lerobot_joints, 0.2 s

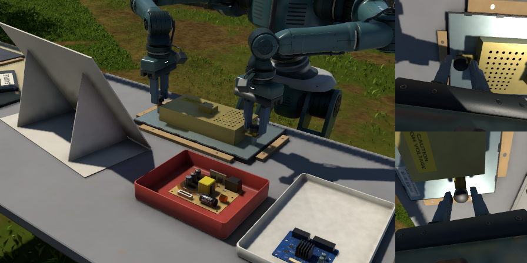R joints 86 33 -91 86 -92 87 -43, 515 -153 63, 0 0 -100, 99 11 0, 35. L joints 90 33 -96 86 -89 84 43, 514 154 63, 0 0 -100, -18 -98 0, 35. Torso joints 378. Base. Camera 1392 586 520, -74 -51 -44, -58 81 3
{"right_j1.pos": 86.5, "right_j2.pos": 33.1, "right_j3.pos": -90.6, "right_j4.pos": 86.1, "right_j5.pos": -92.4, "right_j6.pos": 87.2, "right_j7.pos": -43.4, "right_grip.pos": 32, "left_j1.pos": 90.1, "left_j2.pos": 32.8, "left_j3.pos": -96.0, "left_j4.pos": 86.2, "left_j5.pos": -89.5, "left_j6.pos": 84.5, "left_j7.pos": 43.2, "left_grip.pos": 32, "t1.pos": 378.2, "forward.pos": 0.0, "left.pos": 0.0, "turn_left.pos": 0.0}

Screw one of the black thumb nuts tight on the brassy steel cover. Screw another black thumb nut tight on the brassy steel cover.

{"right_j1.pos": 86.4, "right_j2.pos": 33.3, "right_j3.pos": -90.5, "right_j4.pos": 86.3, "right_j5.pos": -92.4, "right_j6.pos": 87.0, "right_j7.pos": -71.9, "right_grip.pos": 32, "left_j1.pos": 89.9, "left_j2.pos": 32.8, "left_j3.pos": -95.7, "left_j4.pos": 86.3, "left_j5.pos": -90.0, "left_j6.pos": 84.8, "left_j7.pos": 71.9, "left_grip.pos": 32, "t1.pos": 378.1, "forward.pos": -0.2, "left.pos": -0.1, "turn_left.pos": 0.0}
